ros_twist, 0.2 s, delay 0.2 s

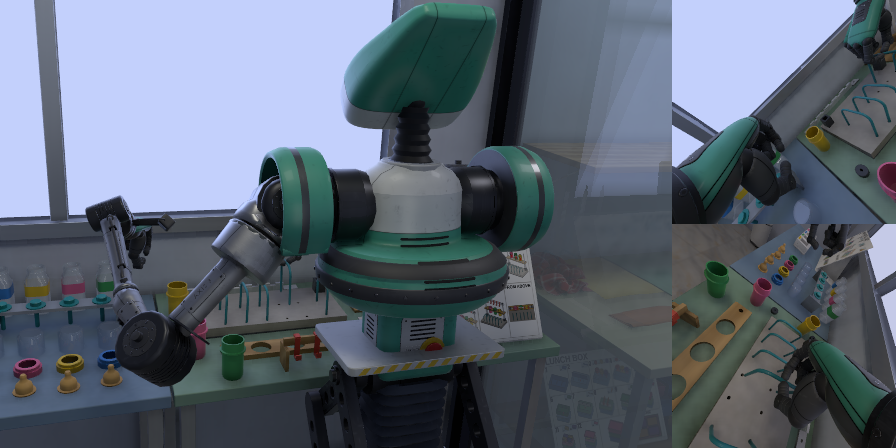R 474 88 136, 0 -16 -99, 5 99 -16, 0, tips 18 37 106, 19 53 107, 7 45 62, -10 42 56, -22 42 51. L 415 421 195, 29 -10 -95, -90 31 -30, 6, tips 18 -32 106, 18 -63 108, 7 -43 74, -10 -40 66, -21 -39 60. Base. Camera -945 484 724, 89 -33 -31, -32 -94 6

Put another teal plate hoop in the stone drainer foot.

right_twist: {linear: {x: 0.001, y: 0.002, z: -0.016}, angular: {x: 0.00, y: 0.00, z: 0.00}}
right_gripper: {position: 0.000}
right_thumb: {thumb_x: 0.000, thumb_y: 0.000, thumb_z: 0.000}
right_index: {index_x: 0.000, index_y: 0.000, index_z: 0.000}
right_middle: {middle_x: 0.000, middle_y: 0.000, middle_z: 0.000}
right_ring: {ring_x: 0.000, ring_y: 0.000, ring_z: 0.000}
right_little: {little_x: 0.000, little_y: 0.000, little_z: 0.000}
left_twist: {linear: {x: 0.000, y: 0.000, z: 0.000}, angular: {x: 0.00, y: 0.00, z: 0.00}}
left_gripper: {position: 0.006}
left_thumb: {thumb_x: 0.000, thumb_y: 0.000, thumb_z: 0.000}
left_index: {index_x: 0.000, index_y: 0.000, index_z: 0.000}
left_middle: {middle_x: 0.000, middle_y: 0.000, middle_z: 0.000}
left_ring: {ring_x: 0.000, ring_y: 0.000, ring_z: 0.000}
left_little: {little_x: 0.000, little_y: 0.000, little_z: 0.000}
cmd_vel: {linear: {x: 0.000, y: 0.000}, angular: {z: 0.00}}
